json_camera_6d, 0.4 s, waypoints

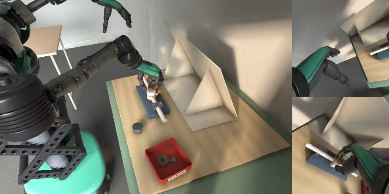R 16 -46 702, 3 75 66, 96 -21 19, 30, tips 15 25 124, 24 69 125, 7 71 126, -10 40 61, -21 39 55. L -127 -308 754, 4 74 67, -89 34 -31, 96, tips 15 12 123, 21 -106 124, 4 -106 125, -13 -107 122, -28 -104 102. Camera 533, -5 -74 -67
{"right": {"position": [0.016, -0.046, 0.702], "rotation": [-0.282, -0.627, 0.726, 0.959, -0.207, 0.194], "gripper": 0.030, "thumb": [0.015, 0.025, 0.124], "index": [0.024, 0.069, 0.125], "middle": [0.007, 0.071, 0.126], "ring": [-0.010, 0.040, 0.061], "little": [-0.021, 0.039, 0.055]}, "left": {"position": [-0.127, -0.308, 0.754], "rotation": [0.458, 0.582, -0.672, -0.888, 0.337, -0.313], "gripper": 0.096, "thumb": [0.015, 0.012, 0.123], "index": [0.021, -0.106, 0.124], "middle": [0.004, -0.106, 0.125], "ring": [-0.013, -0.107, 0.122], "little": [-0.028, -0.104, 0.102]}}

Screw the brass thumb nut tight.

{"right": {"position": [0.018, -0.044, 0.700], "rotation": [-0.856, -0.321, 0.406, 0.516, -0.580, 0.630], "gripper": 0.031, "thumb": [0.015, 0.025, 0.124], "index": [0.024, 0.069, 0.125], "middle": [0.007, 0.071, 0.125], "ring": [-0.010, 0.040, 0.064], "little": [-0.021, 0.039, 0.057]}, "left": {"position": [-0.127, -0.309, 0.754], "rotation": [0.459, 0.582, -0.671, -0.887, 0.338, -0.314], "gripper": 0.096, "thumb": [0.015, 0.012, 0.123], "index": [0.021, -0.106, 0.124], "middle": [0.004, -0.106, 0.125], "ring": [-0.013, -0.107, 0.122], "little": [-0.028, -0.104, 0.102]}}
